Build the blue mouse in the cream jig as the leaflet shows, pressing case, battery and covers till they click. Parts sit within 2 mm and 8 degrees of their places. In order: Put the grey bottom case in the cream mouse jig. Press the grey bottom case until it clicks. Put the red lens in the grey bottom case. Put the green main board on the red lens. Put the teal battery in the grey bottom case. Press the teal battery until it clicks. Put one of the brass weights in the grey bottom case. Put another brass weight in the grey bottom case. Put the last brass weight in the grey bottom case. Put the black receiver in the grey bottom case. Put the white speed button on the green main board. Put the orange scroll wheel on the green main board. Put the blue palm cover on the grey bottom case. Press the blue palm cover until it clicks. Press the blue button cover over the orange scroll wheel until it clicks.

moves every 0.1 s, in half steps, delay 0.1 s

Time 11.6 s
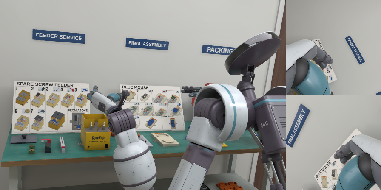C511 R574573680401501485485493599119t521486652i530630654m506630655e738615659 L471561563521484596598502479119t521513652i530370654m506370654e536675494

hold
B500501500
B499504500
B498508500
B496513500
B495517500
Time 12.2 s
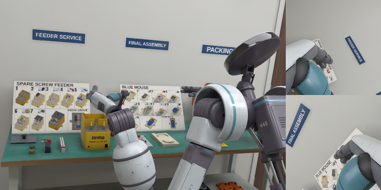C511 R573573679401501485485493599119t521486652i530630654m506630655e736615657 L469561562521484596598502479119t521513652i530370654m506370654e533675492

B494521499
B494524499
B493528499
B492531500
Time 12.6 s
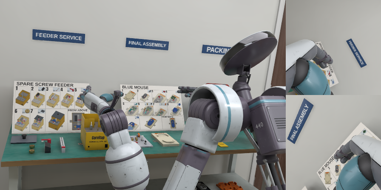C511 R566573673401501485485493599119t521486652i530630654m506630655e728615651 L462561556521484596598502479119t521513652i530370654m506370654e525675486

B491533500
B491535500
B490538499
B490539499
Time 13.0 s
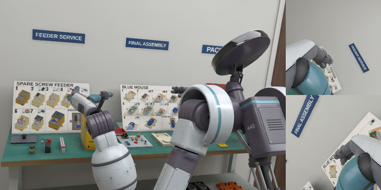C511 R554573665401501485485493599119t521486652i530630654m506630655e717615642 L451561548521484596598502479119t521513652i530370654m506370654e513675477

B489540499
B489540500
B489541499
B490540499
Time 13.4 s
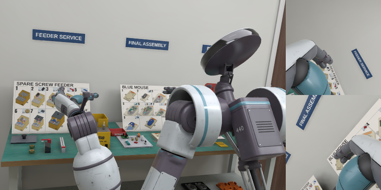C511 R541573655401501485485493599119t521486652i530630654m506630655e703615631 L437561538521484596598502479119t521513652i530370654m506370654e500675467

B490540499
B490538500
B490536500
B491534499
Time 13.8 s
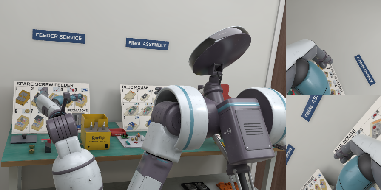C511 R528573645401501485485493599119t521486652i530630654m506630655e690615621 L424561528522484596598502478119t521513652i530370654m506370654e487675458

B492532499
B492529499
B493525500
B494522500
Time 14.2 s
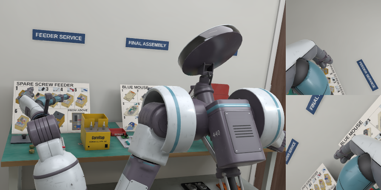C511 R517573637401501486486493599119t521486652i530630654m506630655e681615613 L413561521522484596598502478119t521513652i530370654m506370654e477675450

B495518500
B496514500
B498510500
hold
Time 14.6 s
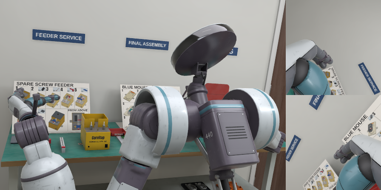C511 R512573632401501486486493599119t521486652i530630654m506630655e675615610 L407561516522484596598502478119t521513652i530370654m506370654e471675446

B500502500
hold
hold
hold
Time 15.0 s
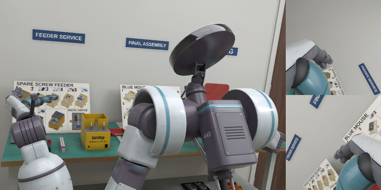C511 R511573632401501486486493599119t521486652i530630654m506630655e675615610 L407561516522484596598502478119t521513652i530370654m506370654e471675446

hold
hold
hold
R500492500e489520492 L500494500e504490480
R499480498e476540482 L499482498e509472458
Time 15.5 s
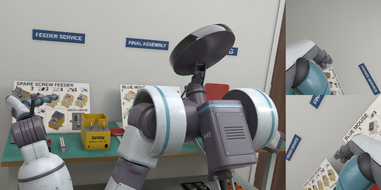C511 R511572632401501486486493599119t521486652i530630654m506630655e674616609 L407560516522484596598502478119t521513652i530370654m506370654e471674445

R501466497e468542475 L501466497e512454446
R501452497e463532473 L501454497e508442446
R499444498e459522477 L501444497e500436449
R497442499e460514481 L500444500e497438455
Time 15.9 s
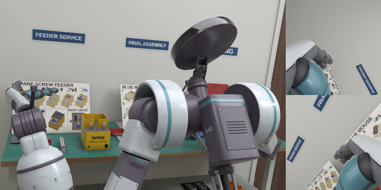C511 R511563632401501485485493599119t521486652i530630654m506630655e667622604 L407551516522484596598502478119t521513652i530370654m506370654e472663434

R498450501e467504482 L500450500e500444467
R500452500e470498483 L500452500e502448475
R500454500e474494481 L500454500503500501500e503450479
R499454498501500502500e475490483 L500456500e502452481
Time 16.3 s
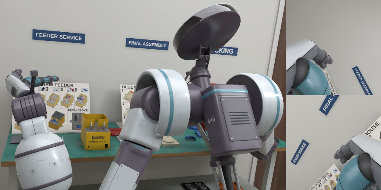C511 R511552632401501486485493599119t521486652i530630654m506630655e661621601 L407541516522484596597502478119t521513652i530370654m506370654e471651428

R500458500e475490483 L500458500e501454484
R500460500e475490483 L500460500e501454484
R500458500e472490482 L500458500e500452482
R498458501e469490481 L500458500e500450482
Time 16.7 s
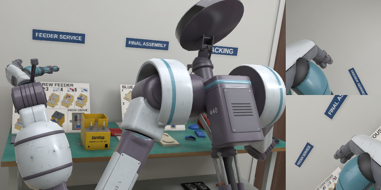C511 R511544632401500486486493599119t521486652i530630654m506630655e656619598 L407532516522483596597502478119t521513652i530370654m506370654e472642424

R498458501e466492479 L500458500e500450482
R498468501e467496471 L498464501e507452481
R500478500499500498500e468502464 L498474501499498498500e516456482
R500492500e467514467 Le515470480
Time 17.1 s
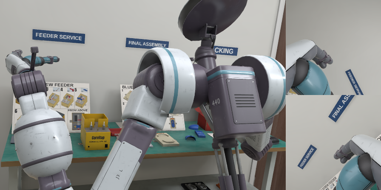C511 R511537632401501486486493599119t521486652i530630654m506630655e650618592 L407525516522483596598502478119t521513652i530370654m506370654e473632421

Re475518481 L500500500
hold
R498496501
hold
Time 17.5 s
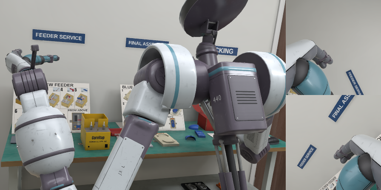C511 R511537632401501486486493599119t521486652i530630654m506630655e647620590 L407525516521483596598501479119t521513652i530370654m506370654e474631419

hold
Ri499500500m500495500
Ri497500500m500471496
Ri494500499m501438475
Ri493500499m502436452
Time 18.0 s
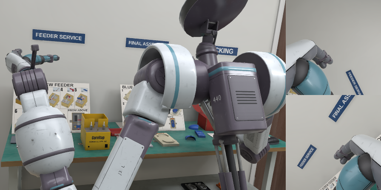C511 R511537632401501486486493599114t521486652i528629654m506611653e647620590 L407525516521483596598502479119t521513652i530370654m506370654e474631419

Rm502458448
Rm502484467
Rm501496488
Rm501498493
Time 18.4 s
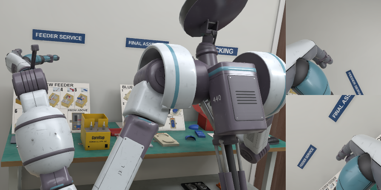C511 R511537632401501486486493599086t521486652i522629653m508556599e647620590 L407525516521483596598502479119t521513652i530370654m506370654e474631419

Rm500499495
Li499500500m500503500
Li497500500m500524497
Li494500500m501558479
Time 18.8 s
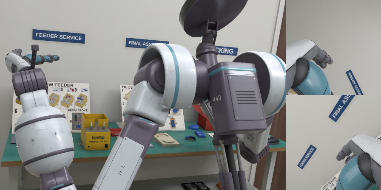C511 R511537632401501486486493599085t521486652i522629653m508554593e647620590 L407525516521483596598502479119t521514652i529370654m506372654e474631419

Li493500499m502568450
Lm502548445
Lm502519461
hold
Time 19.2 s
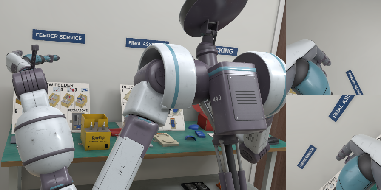C511 R511537632401501486486493599085t521486652i522629653m508554593e647620590 L407525516521483596598502479084t521514652i522374654m508444602e474631419

Lm500501495
Lm500500498
hold
R496502502
R492506506503500496500
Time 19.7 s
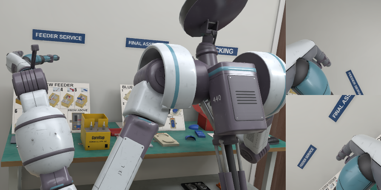C511 R511537632401501486486493599085t521486652i522629653m508554593e646620590 L407525516521483596598502479083t521514652i522375654m508446593e474631419

R486512509506498493500e493496508
R480516514509498491500e489496510
R473520517510498489500e483498510
R468526522513498485500e480494514
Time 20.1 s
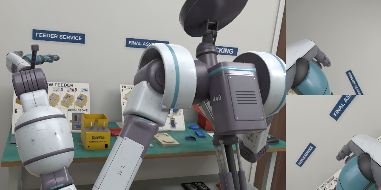C511 R508540634401506485484489598085t521486652i522629653m508554593e644620592 L407525516521483596598502479083t521514652i522375654m508446593e474631419

R462532522516496482500e477494517
R456536525519494480500e474492521
R453540526521494479500e469490523
R447544529522494476500e467488524
